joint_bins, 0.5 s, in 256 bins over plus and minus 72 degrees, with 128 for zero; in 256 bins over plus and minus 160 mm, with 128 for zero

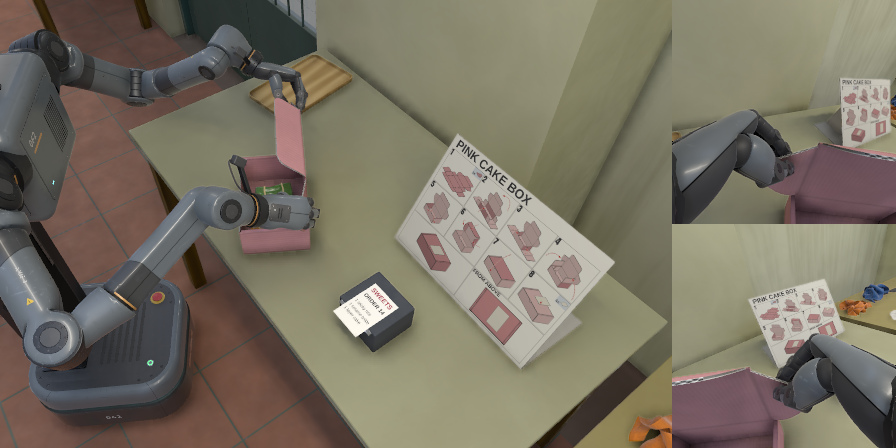R joints 32 61 -30 117 44 -52 90, 649 -160 203, 25 66 -71, 94 -34 1, 0, tips 16 36 123, 24 50 125, 6 51 125, -13 52 122. L joints 25 34 -13 115 34 -70 72, 649 152 202, 25 -66 -71, -94 -35 -1, 0, tips 16 -37 123, 24 -52 124, 6 -53 124, -13 -54 122. Torso joints 580. Base. Camera 637 -958 1107, 6 63 -77, 99 -10 0

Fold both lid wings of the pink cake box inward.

128 116 121 137 89 94 168 1 128 127 128 128 129 128 128 129 128 128 128 128 127 119 114 135 85 110 165 0 128 130 129 128 127 129 128 128 128 128 128 128 128 128 128 128
